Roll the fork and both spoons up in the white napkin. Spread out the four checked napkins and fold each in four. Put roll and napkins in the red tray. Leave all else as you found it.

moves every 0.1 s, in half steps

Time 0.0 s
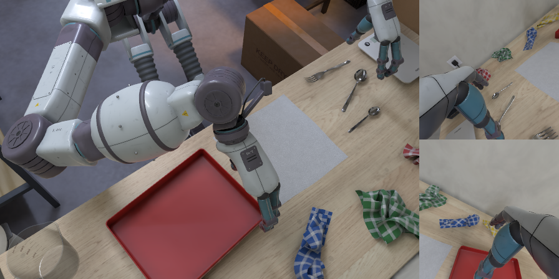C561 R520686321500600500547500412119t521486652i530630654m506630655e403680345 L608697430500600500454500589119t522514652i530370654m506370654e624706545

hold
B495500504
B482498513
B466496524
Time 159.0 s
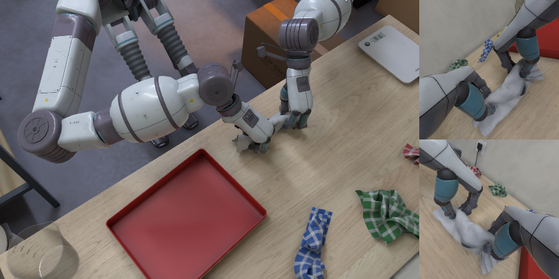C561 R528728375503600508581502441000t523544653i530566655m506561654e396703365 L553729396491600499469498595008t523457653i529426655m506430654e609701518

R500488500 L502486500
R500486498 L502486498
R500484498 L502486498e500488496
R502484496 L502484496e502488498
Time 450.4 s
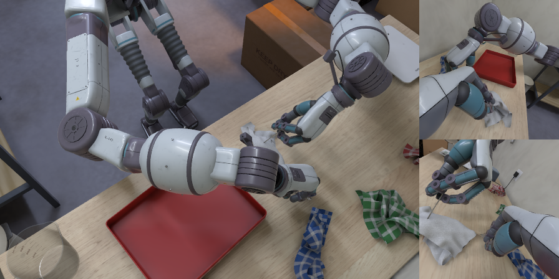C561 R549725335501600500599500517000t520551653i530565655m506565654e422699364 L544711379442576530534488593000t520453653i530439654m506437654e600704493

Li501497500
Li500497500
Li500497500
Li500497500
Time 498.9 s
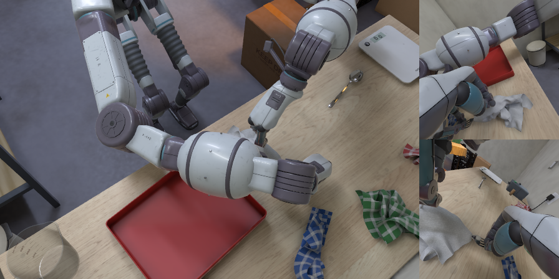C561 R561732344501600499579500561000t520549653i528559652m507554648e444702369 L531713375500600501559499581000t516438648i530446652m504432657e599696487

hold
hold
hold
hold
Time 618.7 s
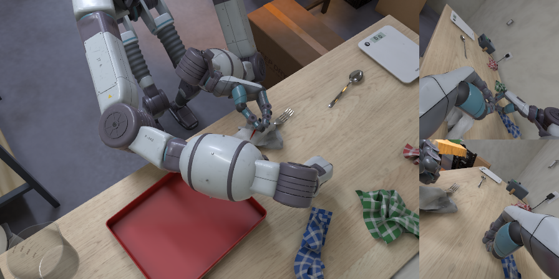C561 R562733343501600500579500561000t518551650i533561654m505563654e445702370 L531709379533513407410474465000t522451652i530436653m506438653e534776485

Lt503470487i499517492m501510495
Li499518492
hold
Lm500505497
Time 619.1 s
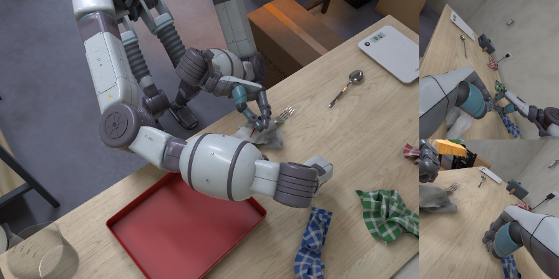C561 R562733343501600500579500561000t518551650i533561654m505563654e445702370 L531709379533513407410474465000t520449651i525436653m506441652e534776485

Lt505474488i504519491
hold
hold
hold
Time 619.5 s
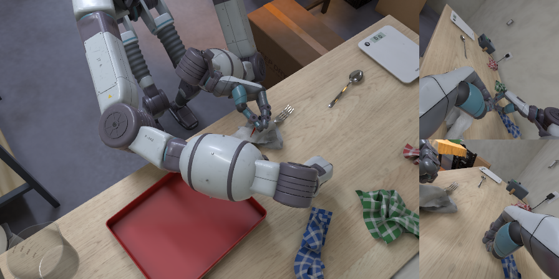C561 R562733343501600500579500561000t518551650i533561654m505563654e445702370 L531709379533513407410474465000t520448651i525436653m506441652e534776485

hold
hold
hold
hold
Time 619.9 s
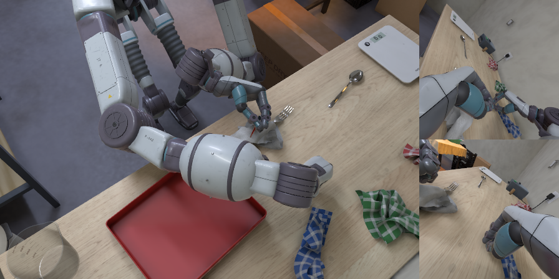C561 R562733343501600500579500561000t518551650i533561654m505563654e445702370 L531709379533513407410474465000t520448651i526436653m506441652e534776485

hold
hold
Lt504481491i504514494m500503498
Lt503488495i504509497m500500499
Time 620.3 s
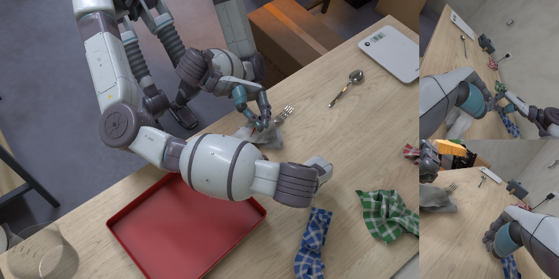C561 R562733343501600500579500561000t518551650i533561654m505563654e445702370 L531709379533513407410474465000t521448651i529436654m505441652e534776485

Lt502496498i503504499m500498501
Rt501502500 Lt500503500i500499500m500496502
Lt499506501i500497501m500496502
hold
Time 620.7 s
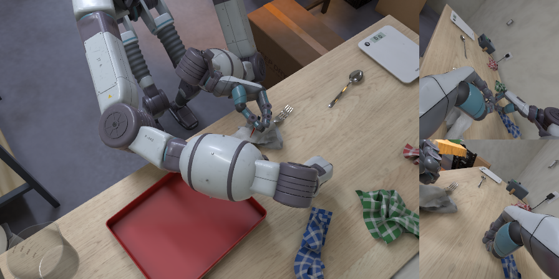C561 R562733343501600500579500561000t518552651i533561654m505563654e445702370 L531709379533513407410474465000t521452651i531434654m505437654e534776485

Lt501495499i500504499m500501500
Lt503481493i499513494m501506497
Lt504471488i498520491m501510495
Lt500508502i500498501m500497501
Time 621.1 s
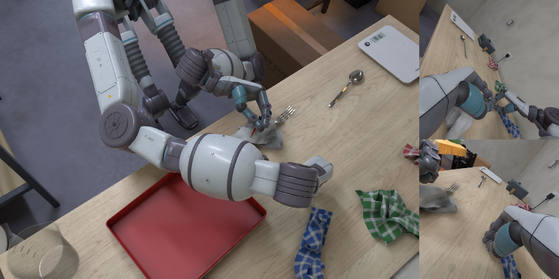C561 R562733343501600500579500561000t518552651i533561654m505563654e445702370 L531709379533513407410474465000t520447650i530436654m506440652e534776485

Lt500506503i500498502
Lt501504503
hold
Rt501501500 Lt500497501
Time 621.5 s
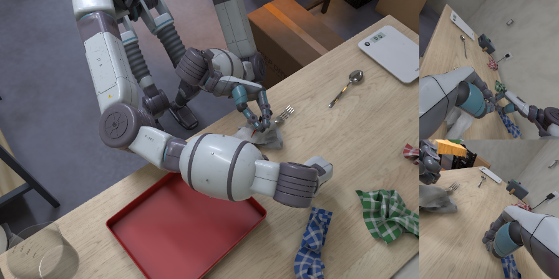C561 R562733343501600500579500561000t518552651i533561654m505563654e445702370 L531709379533513407410474465000t521452653i531434655m506436654e534776485

Lt500499500i499502499
Lt502486495i499511495m501505498
Lt504474489i499518492m501509496
Lt504470486i499520490m501510495
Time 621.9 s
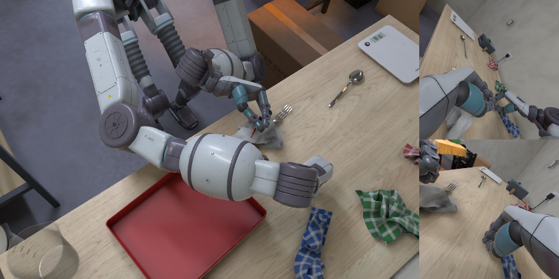C561 R562733343501600500579500561000t518552651i533561654m505563654e445702370 L531709379533513407410474465000t521448652i532437654m506439653e534776485

Lt503479490i498515493m500505497
Lt504475489i498518492m500506497
Lt505473487i499521490m500507496
Lt505472487m501507496
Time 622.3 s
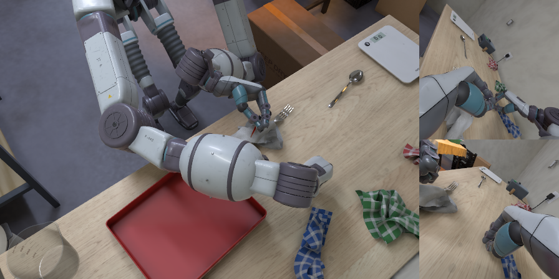C561 R562733343501600500579500561000t518552651i533561654m505563654e445702370 L531709379533513407410474465000t520447651i531437654m505440652e534776485

hold
hold
hold
hold
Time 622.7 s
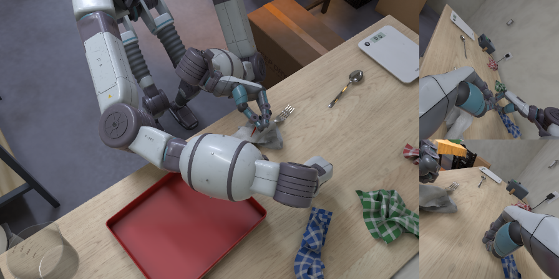C561 R562733343501600500579500561000t518552651i533561654m505563654e445702370 L531709379533513407410474465000t520447651i531437654m506440652e534776485

hold
hold
hold
hold
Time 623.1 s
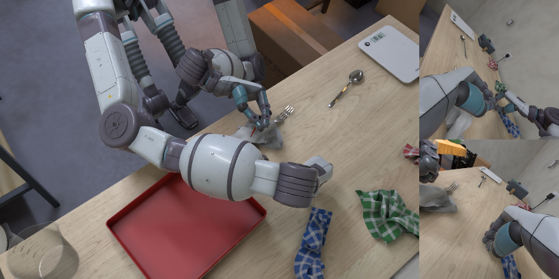C561 R562733343501600500579500561000t518552651i533561654m505563654e445702370 L531709379533513407410474465000t520447651i531437654m506440652e534776485

hold
hold
hold
Lt505474488i498519491m500506497
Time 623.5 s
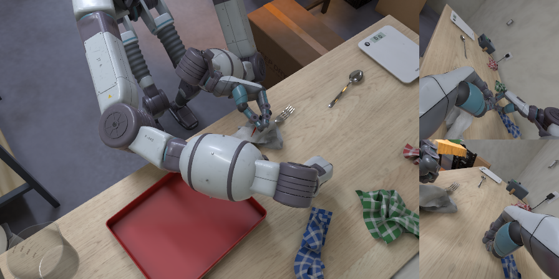C561 R562733343501600500579500561000t518552651i533561654m505563654e445702370 L531709379533513407410474465000t520447651i531437654m506440652e534776485

Lt503481491i498515493m500504498
Lt503488494i500510495m500501499
Lt502493496i502507497m500499500
Lt501497498i500502499m499496501
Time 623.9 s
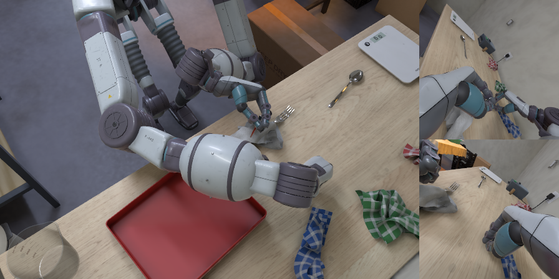C561 R562733343501600500579500561000t518552651i533561654m505563654e445702370 L531709379533513407410474465000t520447651i531437654m506439652e534776485

Rt501501499 Lt500506500i501493501m499490502
Lt500514501i502485502m499486502
Lt500515502i502485502m500487502
Lt500510502i500491501m501493501
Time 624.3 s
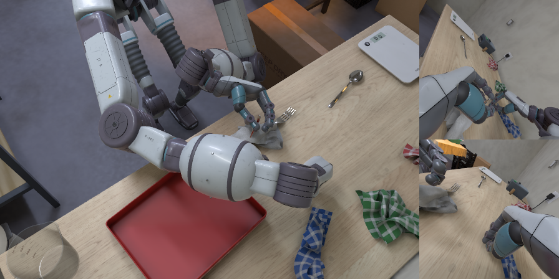C561 R562733343501600500579500561000t518552650i533561654m505563654e445702370 L531709379533513407410474464018t520461652i532422656m505424655e534776485

Rt501501500 Lt501503501i499498499
Li498501499
Lt501499500
Li499501500
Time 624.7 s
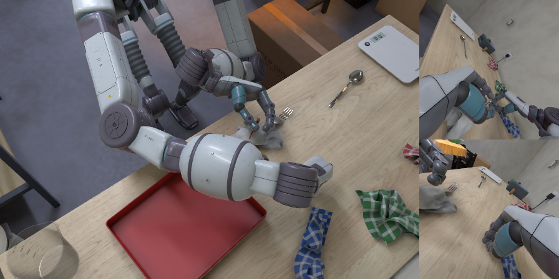C561 R562733343501600500579500561000t518551650i533561654m505563654e445702370 L531709379533513407410474465019t521462653i530422655m505423655e534776485

Lt500499501
hold
hold
Lt501498500i500501500m500501500
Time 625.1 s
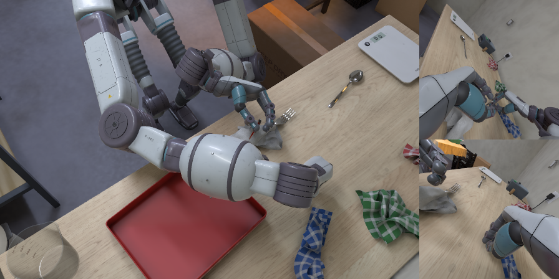C561 R562733343501600500579500561000t518551650i533561654m505563654e445702370 L531709379533513407410474465018t521461653i530423655m505423655e534776485

Lt501499500
L498502502498494500500
L493502507494488497500e476506496
L491502509492484495500e460514496
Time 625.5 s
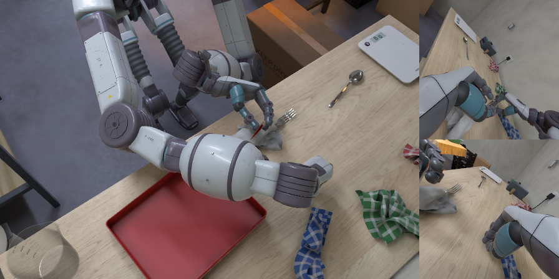C561 R562733343501600500579500561000t518551650i533561654m505563654e445702370 L531708380537511408411474461016t521461653i530424655m505424655e532776484

L491502509492482495500e456516498
L495502508494488497500e468510499
L498502502
hold
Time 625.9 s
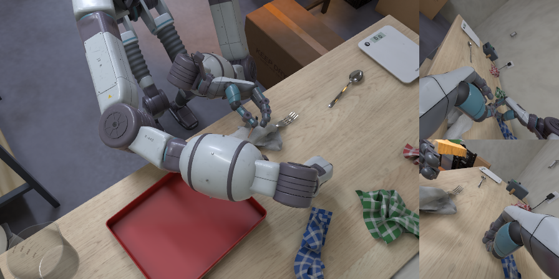C561 R562733343501600500579500561000t518551650i533561654m505563654e445702370 L529708382545507411414474455016t521461653i530424655m505424655e526778484

hold
hold
Lt500497500i500503500m500504500
Lt500494500i500506500m500506500
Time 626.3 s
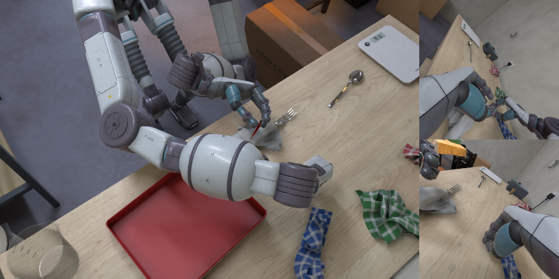C561 R562733343501600500579500561000t518551650i533561654m505563654e445702370 L529708382545507411414474455013t522459654i530425655m505426655e526778484

Lt500499500i500506500m500506500
Lt500502500i500507500m500506500
Li500506500m500506500
Lt500496499i500502499m500502499
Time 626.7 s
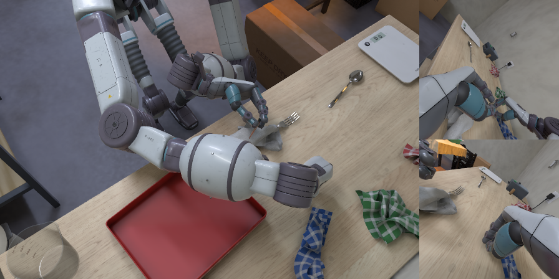C561 R562733343501600500579500561000t518551650i533561654m505563654e445702370 L529708382545507411414474455006t521459653i530433655m505434655e526778484

Lt501485497i499507497m501503498
Lt500497500i500502500m500502500
Lt501494498i500506498m500504499
Lt502482493i499515494m500507497
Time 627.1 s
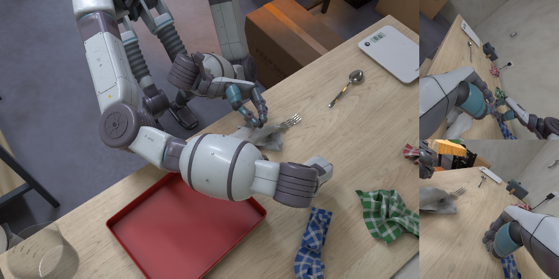C561 R562733343501600500579500561000t518551650i533561654m505563654e445702370 L530708382545507411414474455000t522454653i530436654m506436654e526778484

Lt504470486i499521489m501510494
Li499519491
Lt504470487i500521490m501510495
hold
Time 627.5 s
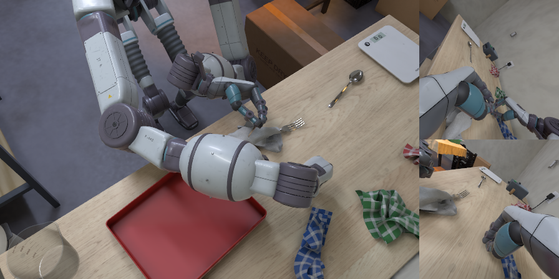C561 R562733343501600500579500561000t518551650i533561654m505563654e445702370 L530708382545507411414474455000t521453652i528437654m506437653e526778484

hold
hold
hold
Rt502502500
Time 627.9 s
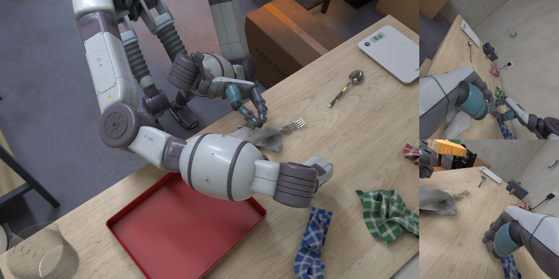C561 R562733343501600500579500561000t518551650i533561654m505563654e445702370 L529708382545507411414474455000t522453652i530437654m506437654e526778484

hold
hold
hold
hold
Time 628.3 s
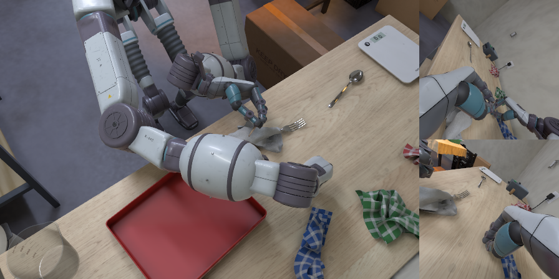C561 R562733343501600500579500561000t519552651i533561654m505563654e445702370 L529708382545507411414474455000t522453652i530437654m506437654e526778484

hold
hold
hold
Rt501501499
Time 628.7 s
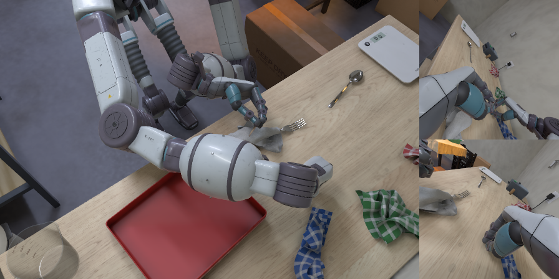C561 R562733343501600500579500561000t519552651i533561654m505563654e445702370 L529708382545507411414474455000t522453652i530437654m506437654e526778484

hold
hold
Rt501501500
hold
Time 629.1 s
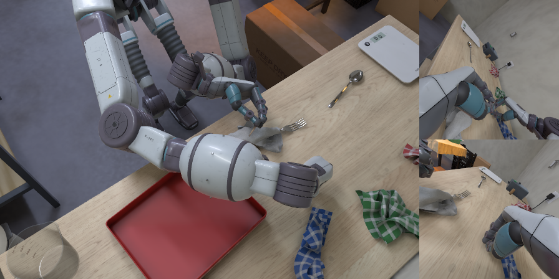C561 R562733343501600500579500561000t519551650i533561654m505563654e445702370 L529708382545507411414474455000t522453652i530437654m506437654e526778484

R498518498
R498516498 L502504496500504500500
R498510498500498502500 L504504496500508500500
R498506498500496502500 L506504497500512502500
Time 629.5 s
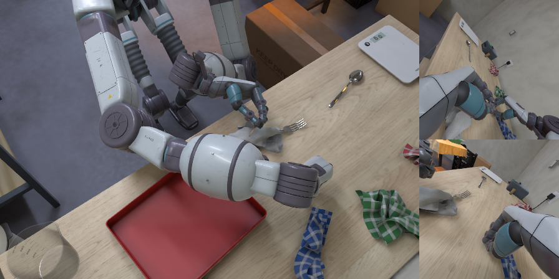C561 R561733343501600499578500562000t519552651i533561655m505563654e445702370 L530708382541506409413474458000t522453652i530437654m506437654e527779485

R498500498500496502500 L507504495500516502500
R500492498500496502500 L504502496500520500500
R500486498500496500500t501501500 L504502496500522500500e531504529
R500480500500496500500 L506500497500524500500
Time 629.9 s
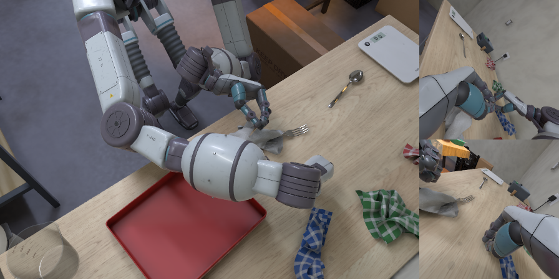C561 R561731343500600499577500564000t519552651i534564655m505564655e447701370 L530708381528507404408474471000t522453652i530437654m506437654e531780490

R500482500500494500500t500502500i499499500 L507500495500526500500
R502484500 L507500495500526500500
R502484500502496502500 L508500497500526500500e541500536
R500484500502494502500 L506500497500526500500e545498538
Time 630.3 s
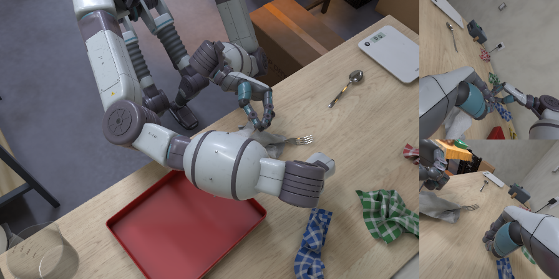C561 R561728343500600500575500566000t519552651i533563655m505564655e448698370 L531708380513507401404474486000t521453652i530437654m506437654e538780496

R502486500500494502500 L506500497500526500500
R500490500500496500500 L509500495500526500500
R500492498500496500500i500499500 L507500495500524500500
R500494498500496502500 L507502495500524500500e543492534
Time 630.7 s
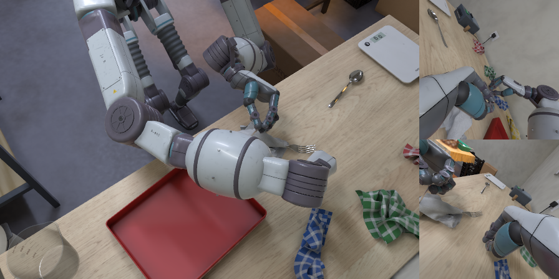C561 R561725343499600500572500570000t519552651i533563655m505564655e450696371 L531708378493507400403474505000t521453652i530437654m506437654e546779503

R502494498502496502500t501502500 L507502495500524500500
R500496500502496502500 L511502495500524502500
R500496498504496502500t501503500 L509502493500526502500e549484537
R500496496504496504500 L509502493500528500500e555478537
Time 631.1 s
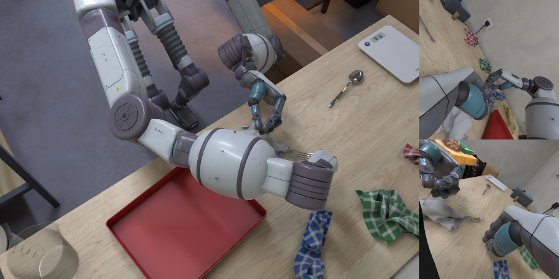C561 R561724343498600502570500572000t519553652i533563655m505564655e453695371 L532708377476507403406474522000t521453652i530437654m506437654e555777509

R502496496504496504500 L511502493500528500500e555476537
R502496496503496506500t501502499 L511502493500526500500e551474535
R500496496504496504500 L509502493500526500500e551472535
R500498498504496504500i499498499 L509502493500526500500e549470533
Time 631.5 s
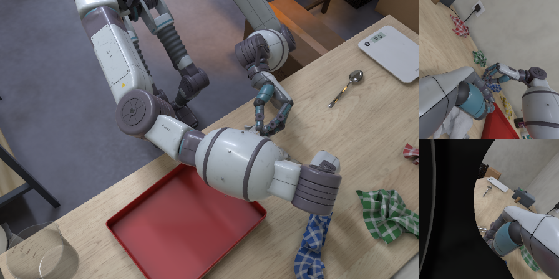C561 R561723342494600505568500574000t519553651i533564655m505564655e458692373 L533708376458507409412474539000t521453652i530437654m506437654e565771516

R500498496504496504500 L509502493500526500500e550468529
R502498496503496506500 L509502491500524500500e546468524
R502498496503496506500 L509502493500520500500t503471487m501511494e542468522
R500498496504496504500 L509502495500518500500
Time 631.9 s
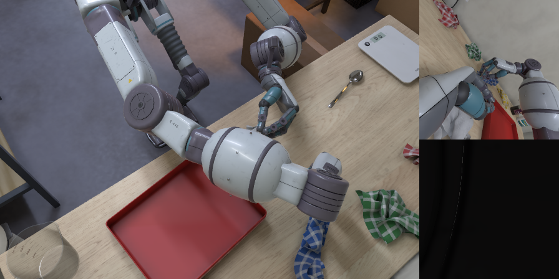C561 R561722341491599508565500576000t519553651i533564655m505564655e463689375 L534708375444507417419474552000t521453652i530437654m505437654e575765521

R500498498504498502500 L507502495500516500500
R500500498502498504500 L505502494500514500500
L505502494500510500500
L504502496500506500500
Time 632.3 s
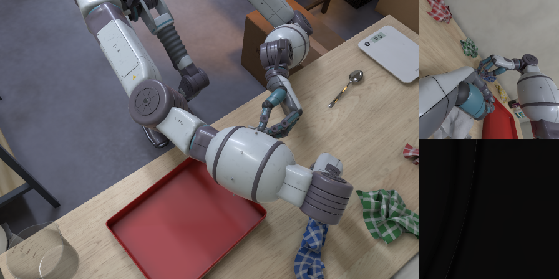C561 R561722341489599509564501576000t519553651i533564655m505564655e466687377 L534708374438506422424474559000t521453652i530437654m505437654e580761523

hold
hold
R500500498502500500500
hold
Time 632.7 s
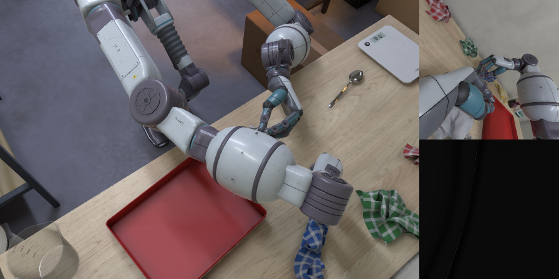C561 R561722341489599509564500576000t519553651i533564655m505564655e466687377 L534708374437507423424475560000t521453652i530437654m505437654e580760524

L500502500
hold
hold
hold
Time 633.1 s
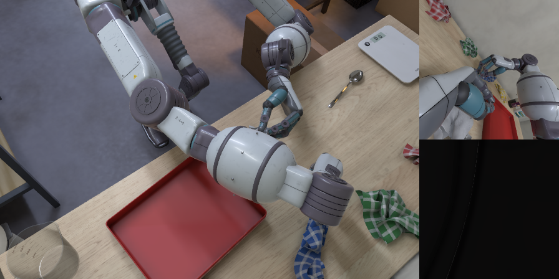C561 R561722341489599509564500576000t519553651i533564655m505564655e467687377 L534708374437507423424475560000t521453652i530437654m505437654e580760524

R500502500
hold
hold
hold
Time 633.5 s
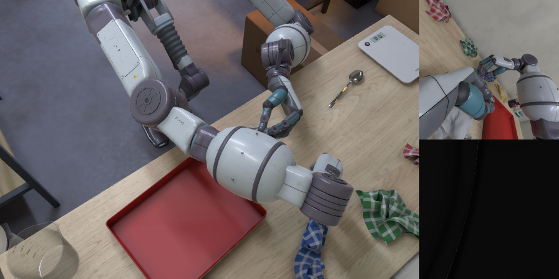C561 R561722341489599509564500576000t519553651i533564655m505564655e467687377 L534708374437507423424475560000t521453652i530437654m505437654e580760524

hold
hold
hold
hold
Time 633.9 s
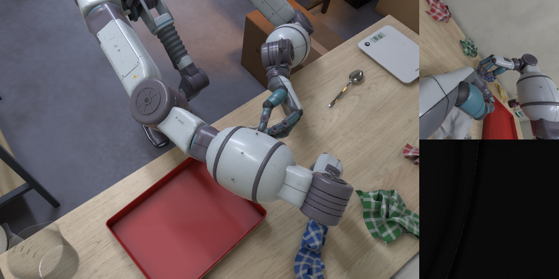C561 R561722341489599509564500576000t519553651i533564655m505564655e467687377 L534708374437507423424475560000t521453652i530437654m505437654e580760524

R498502504498502500500
R495506510496504498500
R493510515496506496500
R492510519497508494500
